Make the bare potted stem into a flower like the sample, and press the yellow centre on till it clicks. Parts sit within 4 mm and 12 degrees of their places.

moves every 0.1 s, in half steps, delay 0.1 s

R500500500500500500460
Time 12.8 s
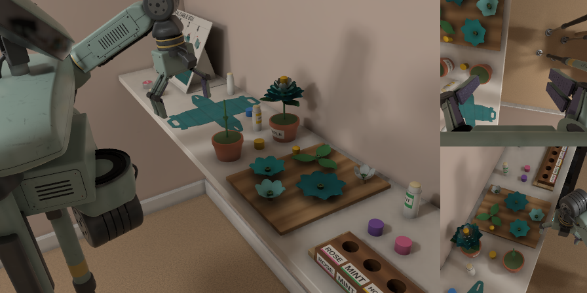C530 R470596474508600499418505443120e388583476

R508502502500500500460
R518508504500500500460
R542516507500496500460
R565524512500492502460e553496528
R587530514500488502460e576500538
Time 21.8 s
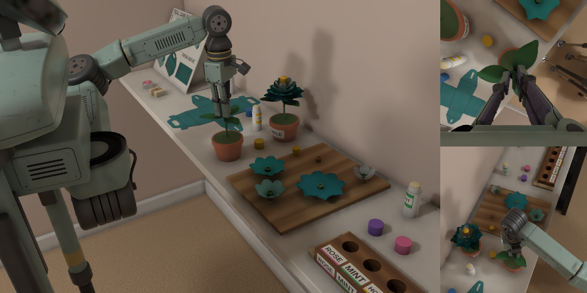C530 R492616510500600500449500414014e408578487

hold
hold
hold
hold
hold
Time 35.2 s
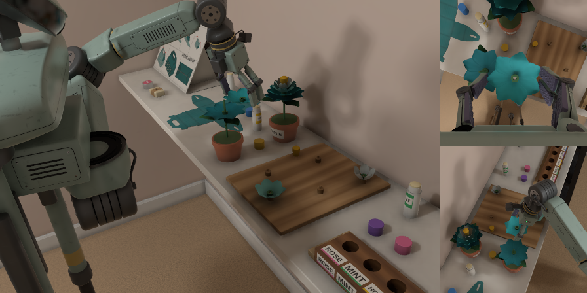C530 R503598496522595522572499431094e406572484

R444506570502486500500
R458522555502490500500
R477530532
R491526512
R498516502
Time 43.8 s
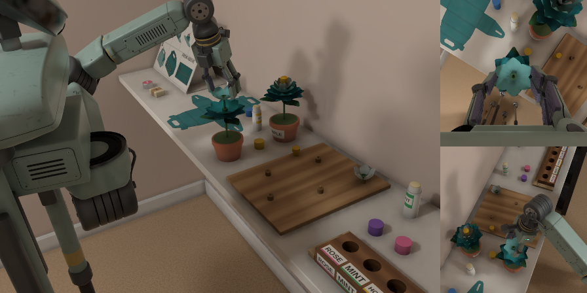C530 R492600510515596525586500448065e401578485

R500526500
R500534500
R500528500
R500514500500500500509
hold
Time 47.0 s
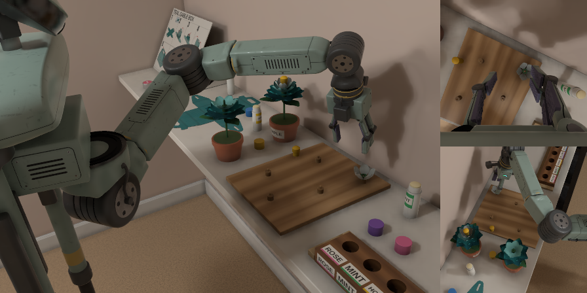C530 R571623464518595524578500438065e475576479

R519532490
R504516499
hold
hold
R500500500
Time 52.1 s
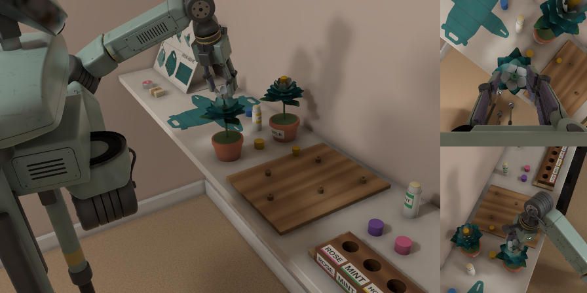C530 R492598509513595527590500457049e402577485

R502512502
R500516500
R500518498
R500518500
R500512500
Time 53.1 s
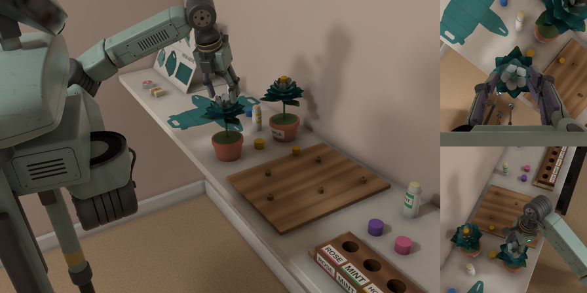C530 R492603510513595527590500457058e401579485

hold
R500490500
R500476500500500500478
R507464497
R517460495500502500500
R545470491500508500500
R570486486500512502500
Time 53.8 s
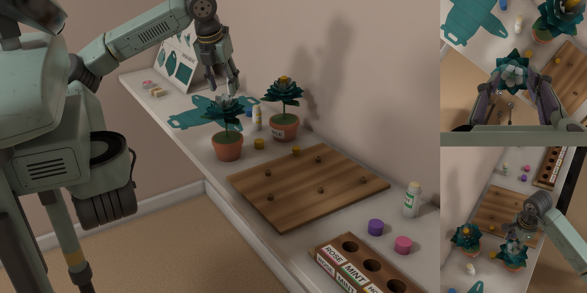C530 R493597509513595527590500457048e404576485

R592512480498516502500
R598530480498520502500
R598546480498522502500
R592554480498522502500
R588564480496520501500e572534519
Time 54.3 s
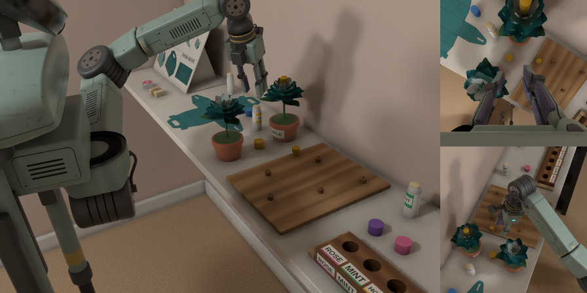C530 R515600505515596523583501444036e422574489

R581570482496520501500e564542517
R575582483498522502500
R562586486498520502500
R547588489498518502500
R530582492498516500500
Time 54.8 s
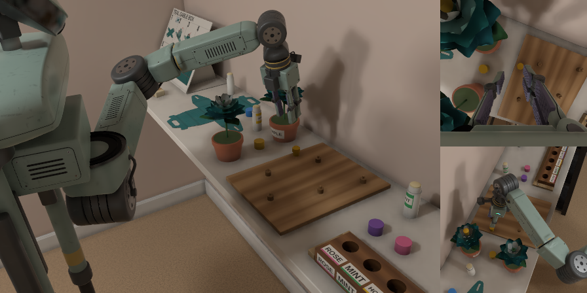C530 R536619500516597517571501430036e439584493

R515562495
R506540499
R502516500500502500500
hold
hold
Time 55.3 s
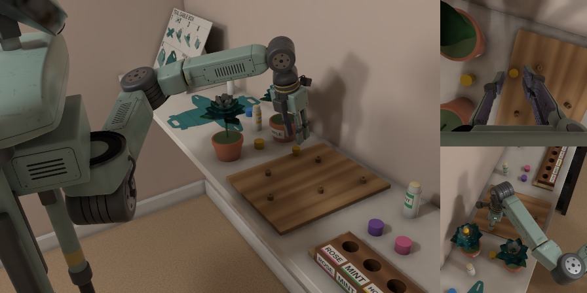C530 R541633499517597515565500424036e442591494

R498512500
R500524500
R500534500
R500536500
R500530500
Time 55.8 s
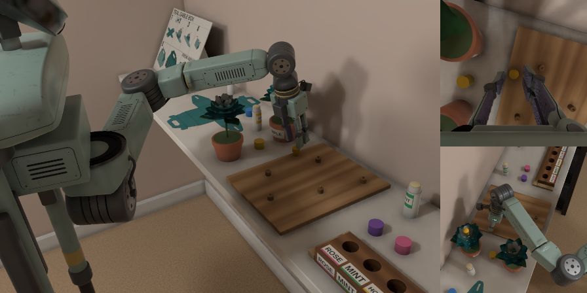C530 R541637499517597515565500424036e441593495

R500516500500500500476
R500508500
hold
R500502502
hold
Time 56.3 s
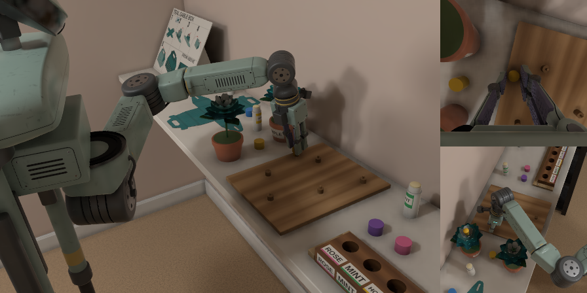C530 R540642499517597515565500424022e441595495

hold
hold
R500488500
R498470500500500500490
R494442501
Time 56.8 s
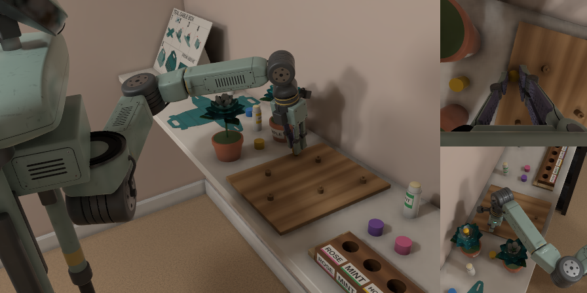C530 R540641499517597515565500424020e441595495

R487418501500502500500
R474402505500504500500
R460396508500504500500
R446402513500504500500
R436404515500504500500e455468491
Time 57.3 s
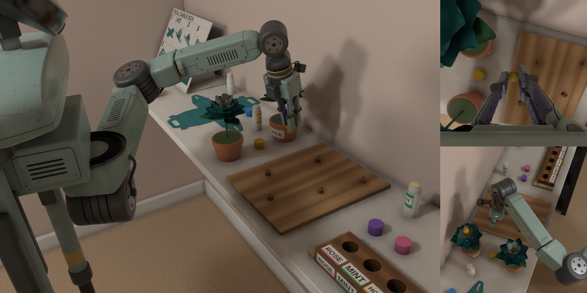C530 R535621500518597515564500423020e437585493

R425416517498504502500
R416422519500504502500
R410432520500504502500
R404440521500504500500
R397452523500504500500
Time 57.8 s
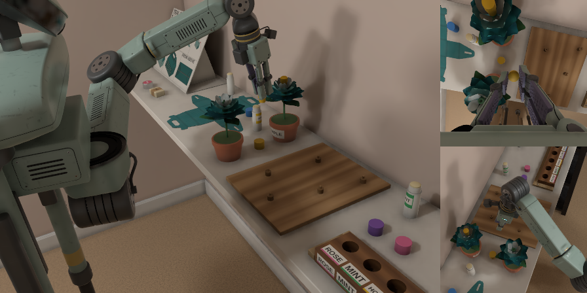C530 R516599504518597514561500420020e423578490

R401468522500504502500e418480473
R419490518e426482472
R442508512
R470524508
R489528504
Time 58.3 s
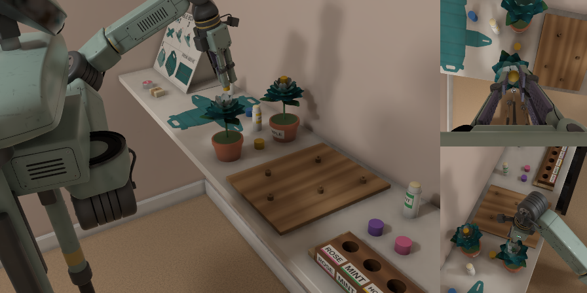C530 R493592509518597513559500419020e404576485

R500518500
hold
hold
hold
R500504500
R500510498
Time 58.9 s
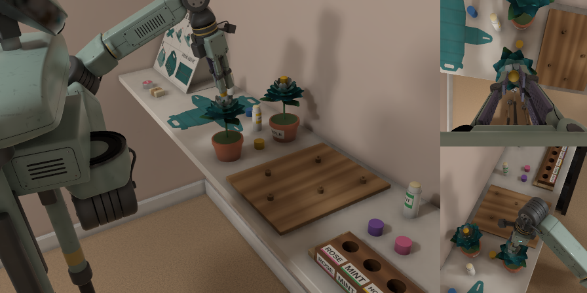C530 R492596510518597513559500419020e402578485

R500512498
R500512500
R500514500
R500516500
R500516500
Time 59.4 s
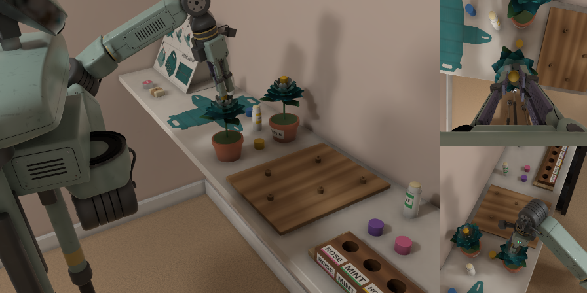C530 R492599509518597513559500419020e401579486

R500516500
R500516500
R500518500
hold
hold
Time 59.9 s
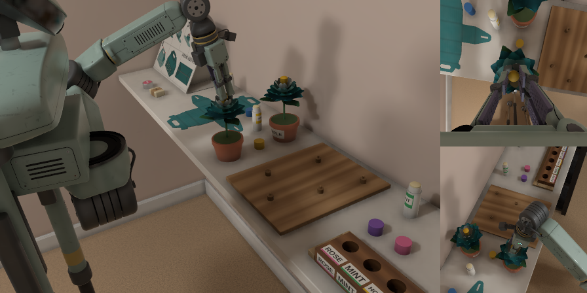C530 R492601509519597514559500419020e400581486

hold
R500514500
R500508500
R500502500
R500498500
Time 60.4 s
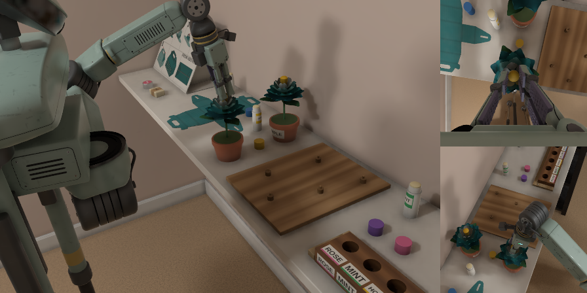C530 R492601509518597513559500419020e401581486

R500496500
hold
hold
R500498500500500498511
R500496500500500498540
R500488500
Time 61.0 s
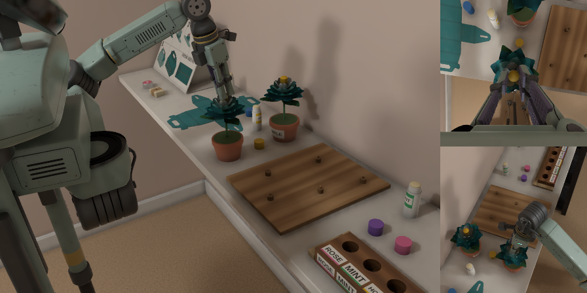C530 R492601509518597513559500419022e401580486

R498478498
R492472488502500500500
R483470472502500498500
R470476447506500493500
R457482424508500489500
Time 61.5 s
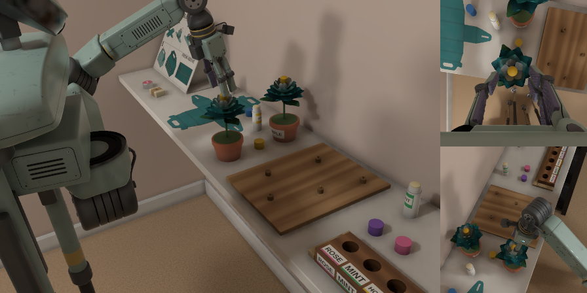C530 R490595507519597514559500419060e400578484

R452490414509500488500
R455492421506502489500e432506461
R465496442e443488458
R479496463500500498500e466482468
R492498482
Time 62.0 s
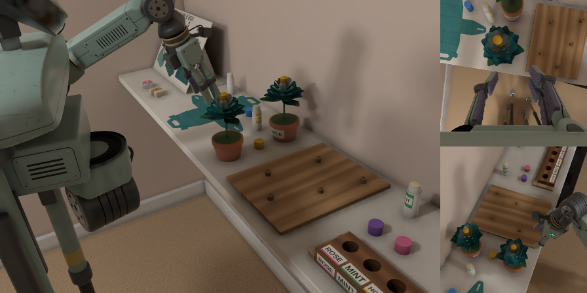C530 R480592488528594520558500419060e383578475

R497500493
hold
hold
hold
hold
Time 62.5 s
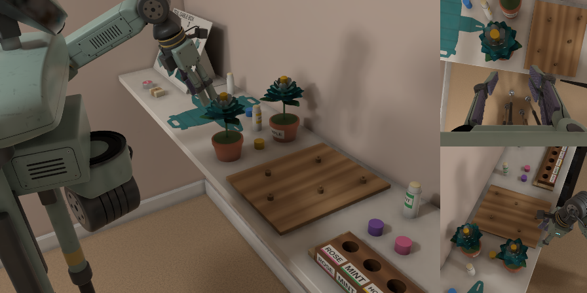C530 R478592486528594520558500419060e381577473

hold
hold
hold
hold
hold
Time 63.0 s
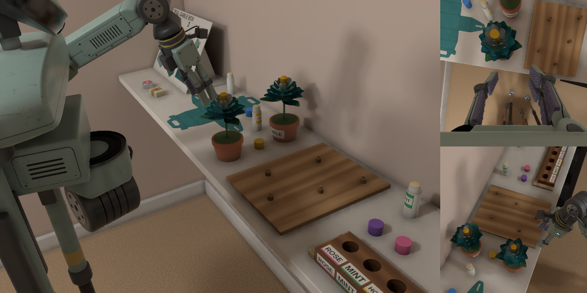C530 R478592486528594520558500419060e382577473

done
